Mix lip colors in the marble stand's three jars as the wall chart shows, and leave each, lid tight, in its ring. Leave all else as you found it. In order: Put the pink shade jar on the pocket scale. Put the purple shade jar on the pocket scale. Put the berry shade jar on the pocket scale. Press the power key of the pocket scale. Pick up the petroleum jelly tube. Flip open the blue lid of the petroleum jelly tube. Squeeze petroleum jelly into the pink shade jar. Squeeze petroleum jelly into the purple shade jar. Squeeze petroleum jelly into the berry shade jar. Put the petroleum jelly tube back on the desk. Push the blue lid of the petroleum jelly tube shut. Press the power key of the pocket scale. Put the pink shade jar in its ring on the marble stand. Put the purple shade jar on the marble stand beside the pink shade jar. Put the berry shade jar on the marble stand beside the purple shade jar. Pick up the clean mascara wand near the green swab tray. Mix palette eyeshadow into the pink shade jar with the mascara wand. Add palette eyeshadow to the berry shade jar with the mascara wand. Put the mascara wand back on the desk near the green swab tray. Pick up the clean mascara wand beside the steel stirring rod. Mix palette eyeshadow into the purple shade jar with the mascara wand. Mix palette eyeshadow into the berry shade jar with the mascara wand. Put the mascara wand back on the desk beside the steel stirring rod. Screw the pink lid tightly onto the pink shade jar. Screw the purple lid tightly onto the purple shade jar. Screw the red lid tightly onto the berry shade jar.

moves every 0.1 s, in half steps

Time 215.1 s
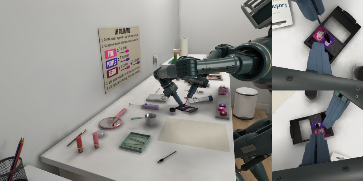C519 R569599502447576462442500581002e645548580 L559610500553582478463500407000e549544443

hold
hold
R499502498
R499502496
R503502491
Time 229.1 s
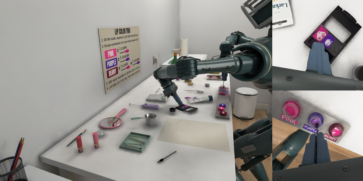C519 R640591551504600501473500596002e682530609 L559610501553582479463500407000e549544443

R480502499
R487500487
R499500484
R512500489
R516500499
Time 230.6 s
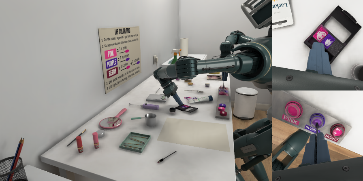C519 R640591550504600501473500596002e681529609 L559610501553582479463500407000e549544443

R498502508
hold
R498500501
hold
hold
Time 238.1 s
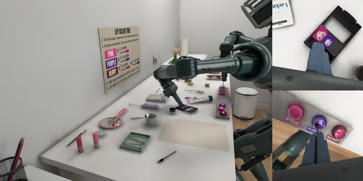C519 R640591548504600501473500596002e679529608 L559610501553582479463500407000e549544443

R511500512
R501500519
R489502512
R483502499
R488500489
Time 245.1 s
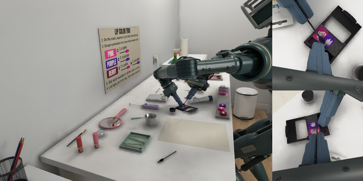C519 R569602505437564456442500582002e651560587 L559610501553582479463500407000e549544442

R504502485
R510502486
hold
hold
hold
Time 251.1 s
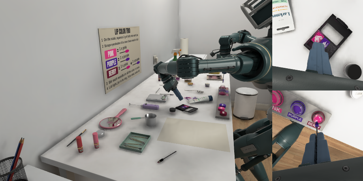C519 R645583562507600502473500596002e696528613 L559602500553582479463500407000e550542440

R506538508
R504542507501500502500
R502534503
R500518500
hold
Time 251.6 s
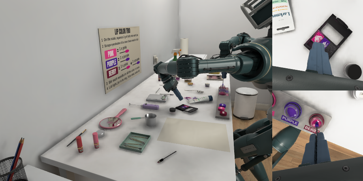C519 R646591564506600503473499596002e697533614 L559602500553582479463500407000e550542440

hold
hold
hold
R500504500
R500508500
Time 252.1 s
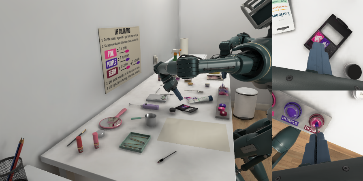C519 R646592564506600503473499596002e697533614 L559602500553582479463500407000e550542440

R500512500
R500512500
R500500500
hold
hold
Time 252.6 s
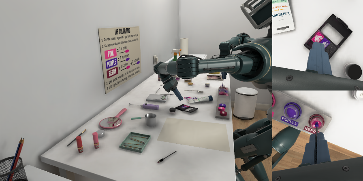C519 R646592564506600503473499596002e696533614 L559602500553582479463499407000e550542440

hold
hold
hold
hold
R493498504
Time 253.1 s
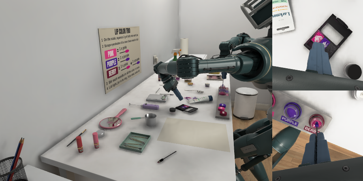C519 R646592564506600503473499596002e696533614 L559602500553582479463500407000e550542440

R489496505
R492498496
R502500484500498500500
R514500488
R519500499
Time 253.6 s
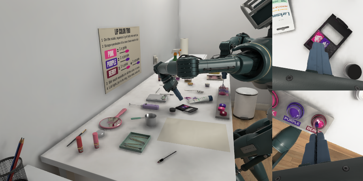C519 R646592562506600503473499596002e695533614 L559602500553582479463500407000e550542440

R512500511
R501500519
R487500513
R481500501
R487500487
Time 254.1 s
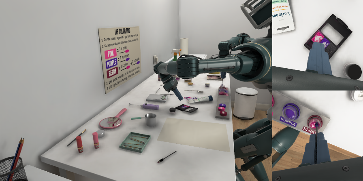C519 R645591564506600502473499596002e697534614 L559602500553582479463500407000e550542440

R499500481
R514500488
R519500499
R511500512
R501500519
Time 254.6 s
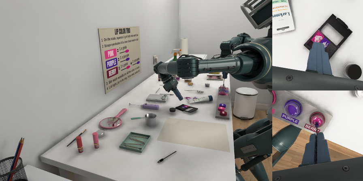C519 R647591564506600502473499596002e697534614 L560602500553582479463500407000e550542440

R491500511
R486500497
R489500488
R498500487
R507500493
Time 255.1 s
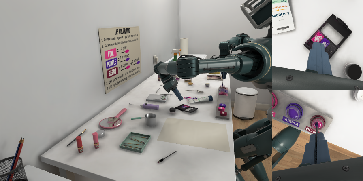C519 R645591563506600503473499596002e695534614 L559602500553582479463500407000e550542440

R512500499
R508500509
R502500513
R489500509
R484500501
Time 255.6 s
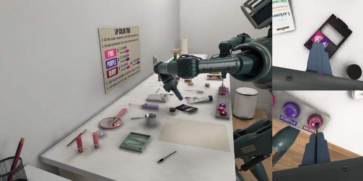C519 R645591565506600502473499596002e697534614 L560602500553582479463500407000e550542440

R489500491
R501500483
R514500488
R519500499
R511500512
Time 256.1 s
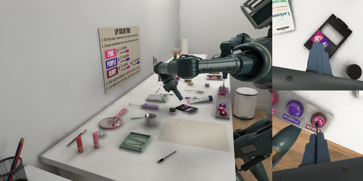C519 R647591563506600503473499596002e696534614 L560602500553582479463500407000e550542440

R501500519
R489500512
R481500501
R487500487
R499500481e485490496
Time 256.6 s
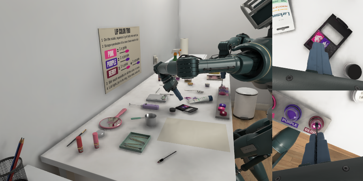C519 R644591563506600502473499596002e695534614 L559602500553582479463500407000e550542440

R514500488
R519500499
R511500512
R501500519
R491500511
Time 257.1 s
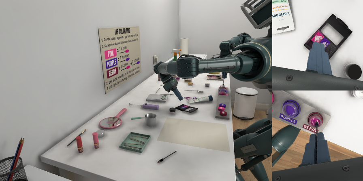C519 R647591565506600502473499596002e698533614 L559602500553582479463500407000e550542440

R486500497
R489500488
R498500487
R507500493
R512500499
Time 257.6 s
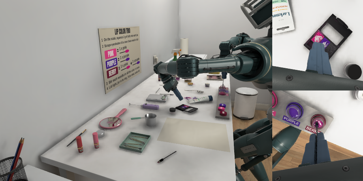C519 R646591563506600503473499596002e695533614 L559602500553582479463500407000e550542440

R508500509
R502500513
R499500510
hold
hold
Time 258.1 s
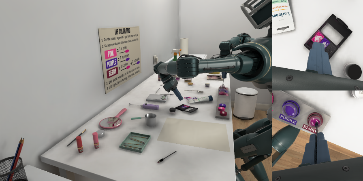C519 R647591565506600502473499596002e698534614 L559602500553582479463500407000e550542440

hold
hold
hold
R490500499
R484500498
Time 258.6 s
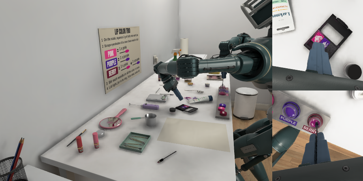C519 R645591565506600502473499596002e697534614 L560602500553582479463500407000e550542440

R489500491
R501500483
R513500487
R519500499
R512500514
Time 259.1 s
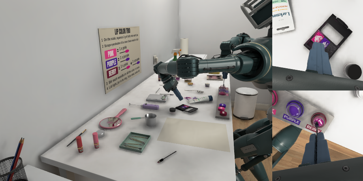C519 R647591563506600503473499596002e696533614 L560602500553582479463500407000e550542440

R501500519
R489500512
R481500501
R487500487
R499500481
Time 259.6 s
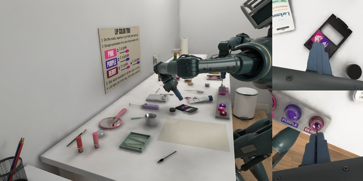C519 R644591563506600503473499596002e695534614 L559602500553582479463500407000e550542440

R514500488
R519500499
R511500512
R501500519
R491500511
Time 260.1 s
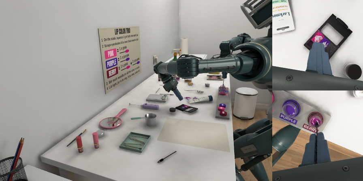C519 R647591565506600502473499596002e698534614 L559602500553582479463500407000e550542440

R484500498
R489500488
R498500487
R509500492
R512500499
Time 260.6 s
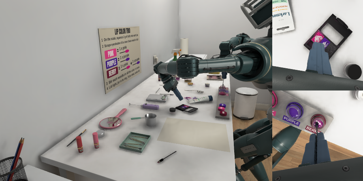C519 R646591563506600503473499596002e695534614 L559602500553582479463500407000e550542440

R508500509
R500500514
R489500509
R484500501
R491500489
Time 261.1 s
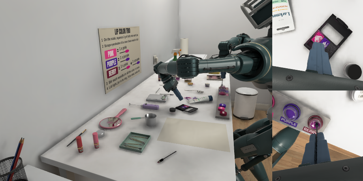C519 R645591564506600502473499596002e696534614 L559602500553582479463500407000e550542440

R501500483e488490496
R511500488
R519500499
R513500513
R501500519
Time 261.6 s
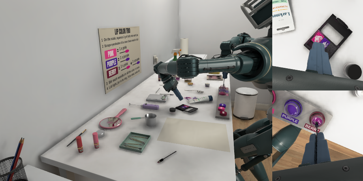C519 R647591564506600502473499596002e698533614 L560602500553582479463500407000e550542440

R486500512
R481500501
R489500488
R499500481
R511500488
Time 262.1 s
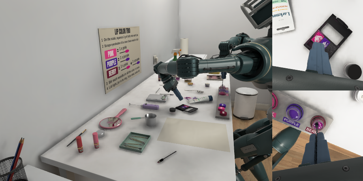C519 R645591562506600503473499596002e695533614 L559602500553582479463500407000e550542440

R519500499
R513500513
R501500519
R491500511
R484500498
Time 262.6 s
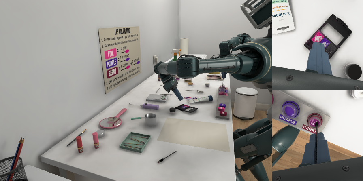C519 R646591565506600502473499596002e698534614 L559602500553582479463500407000e550542440

R489500488
R498500487
R509500492
R512500499
R508500509
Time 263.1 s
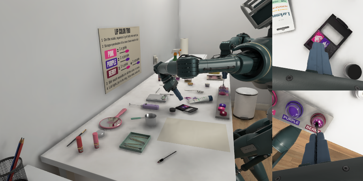C519 R647591563506600502473499596002e696534614 L559602500553582479463500407000e550542440

R502500513
R499500510
hold
hold
hold
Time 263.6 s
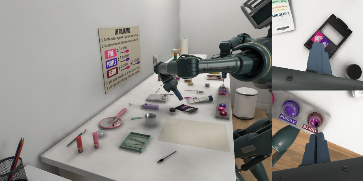C519 R647591565506600502473499596002e698534614 L559602500553582479463500407000e550542440

hold
hold
R490500499
R484500498
R489500491
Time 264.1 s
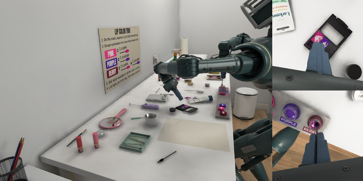C519 R645591564506600503473499596002e696534614 L559602500553582479463500407000e550542440

R501500483
R513500487
R519500499
R512500514
R501500519
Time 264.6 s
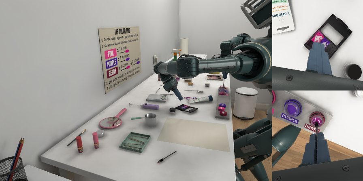C519 R647591564506600502473499596002e698534614 L560602500553582479463500407000e550542440

R488500511
R481500501
R488500489
R499500481
R513500487
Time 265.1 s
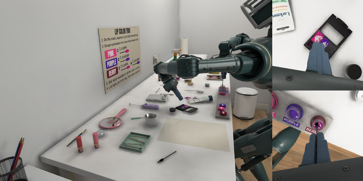C519 R645591562506600503473499596002e695534614 L559602500553582479463500407000e550542440

R519500499
R512500514
R501500519
R489500509
R484500498e485492496
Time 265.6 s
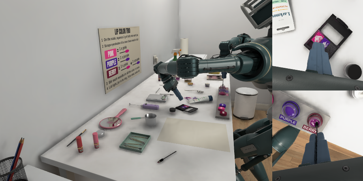C519 R646591565506600502473499596002e698534614 L560602500553582479463500407000e550542440

R491500489
R498500487
R509500492
R512500499
R508500509
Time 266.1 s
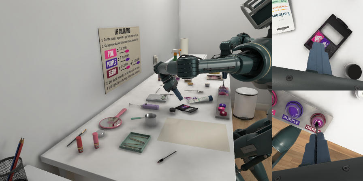C519 R647591563506600502473499596002e696533614 L560602500553582479463500407000e550542440

R502500513
hold
R499500503
hold
hold
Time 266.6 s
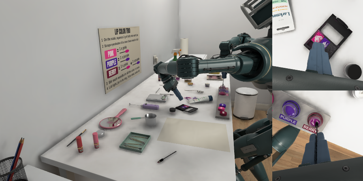C519 R647591565506600502473499596002e698533614 L559602500553582479463500407000e550542440

hold
hold
R498492497 L511490517506512508526
R497482495 L524478537511528517500
R495464496 L540466557517542522500
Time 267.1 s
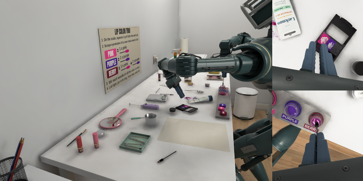C519 R646589564506600502473499596002e697532614 L563599505543587477451501413014e549541443

R489448498497498502500 L548458569520550527500
R464448504488486515500 L550454575523554531500
R437462510477474527500 L550452579524554532500e495454573
R422474513472468533500 L551452581524554532500e502450583
R417480512471466536500 L551452581524554532500e508452584
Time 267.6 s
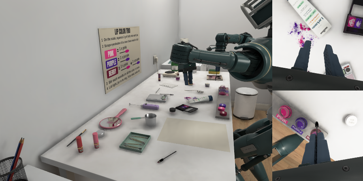C519 R632578566487598485454508588002e701533615 L577587526505599485415496448026e547531462

R417482512471466539500 L551452581523556531500e514452582
R417482512471466539500 L551450584523556531500
R420482513471464539500 L551450584523554531500
R420480510471464539500 L554448584525554531500
R421480512471464539500 L554448584525554531500
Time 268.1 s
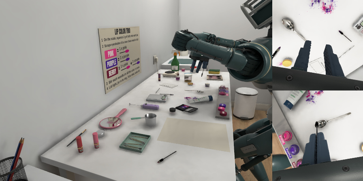C519 R610572569466581452425507565002e699546616 L591573549474596513403475494026e554518484

R423480510469466537500 L553448583523554531500e541458562
R441484508477474530500 L543458565517542522500e534466544
R460488505486482522500 L531470547513530516500e523478528
R479492502493490512500 L516486523508516509500
L504496507
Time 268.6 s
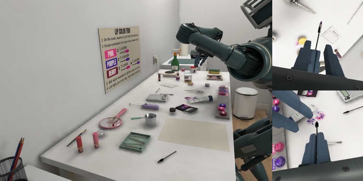C519 R598569571462564433413500550002e691555613 L600565562466588533411459517026e561511495

L500500500
hold
L498504501499498498494
L488522508
L481542515
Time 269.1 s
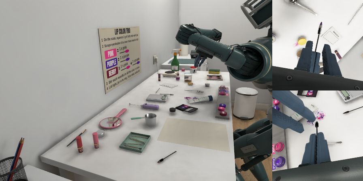C519 R599569571462564434413500550002e691555613 L598568563466588532410459517020e561512495

L481542515
L488530511
R500500500 L494516506
hold
hold
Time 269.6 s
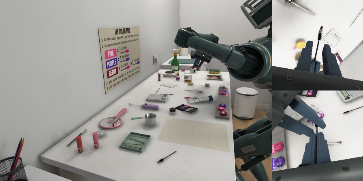C519 R599569571462565434413500550002e691555613 L596573565466588532410459517020e560516496

hold
L500500500500500500480
hold
hold
hold
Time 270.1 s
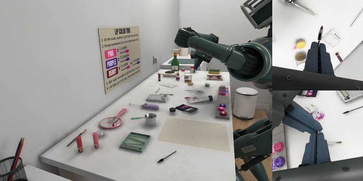C519 R599569571462565434413500550002e691555613 L596573565466588532410459517002e560516496

hold
hold
hold
hold
R500500500500500500516
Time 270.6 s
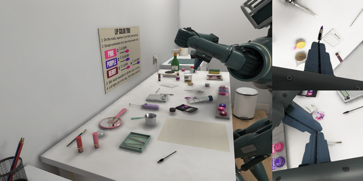C519 R599569571462564434413500550002e691555613 L596573565466588532410459517001e560516496

hold
hold
hold
hold
hold
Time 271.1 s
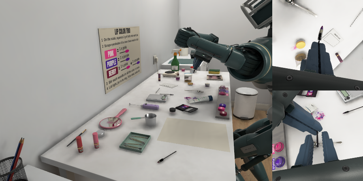C519 R599569571462564434413500550018e691555613 L596573565466588532410459517001e560516496

hold
hold
R503494505 L497504495
R508488512 L492510491501496497500
R512482521 L472520494506474487500
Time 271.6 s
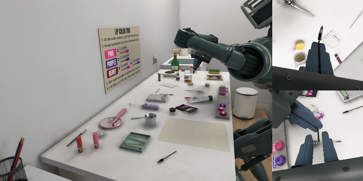C519 R600567572462564434413500550018e692555613 L595575564467589532409461514001e559517495

R515480526500502500500 L452528501511452473500
R523484528501508497500 L435530507514434464500
R530492531502516496500 L431528515516424458500
R534504530501524494500 L434526520517420457500
R536512529503528493500 L434524520517418460500e484530477
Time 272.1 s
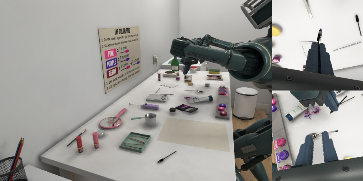C519 R607565580455566440421502562018e701553615 L578582567480594527414496449002e552527488

R538516528503528493500 L432524521515418461500e487526477
R536516529503528493500 L432524521513420462500
R536516529504528492500e558488500 L432526521513418462500
R537514526504528492500e561484498 L432524521512418463500
R538514528503530493500 L431524522512416463500
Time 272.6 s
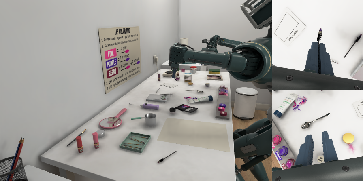C519 R617569588445571456441504581018e717551616 L559589573494596527478525406002e549535484

R536516529503530493500 L432524521511416466500
R538516528503528493500 L431524522511416466500
R538514528506528494500 L431522522511416466500
R538514528504528492500 L431522522511416466500
R539516529503528493500 L429522523511414466500
